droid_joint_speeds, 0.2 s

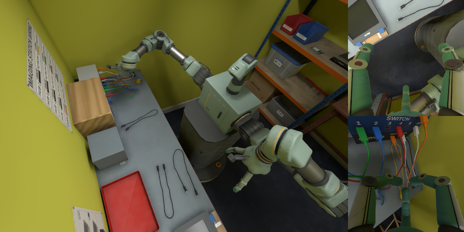R joints 130 67 -127 104 -154 122 -55, 467 -563 946, 15 -60 -78, -76 -58 30, 18, tips 0 -17 133, 14 8 133, -15 8 132. L joints 154 63 -103 114 -114 160 -101, 270 334 1126, 0 0 -100, 0 -100 0, 142, tips 0 82 147, 71 -41 147, -71 -41 147. Torso joints 221. Base. Camera 629 328 1714, -34 -45 -82, -86 49 9

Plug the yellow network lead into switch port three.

[-0.06, -0.24, -0.11, -0.39, 0.06, 0.57, 0.43, 0.87, 0.000, 0.000, 0.000, 0.000, 0.000, 0.000, 0.000, 0.000, 0.000, 0.00, 0.00, 0.00, 0.00, 0.00, 0.00, 0.00, 0.00, 0.000, 0.000, 0.000, 0.000, 0.000, 0.000, 0.000, 0.000, 0.000, 0.000, 0.000, 0.000, 0.00]
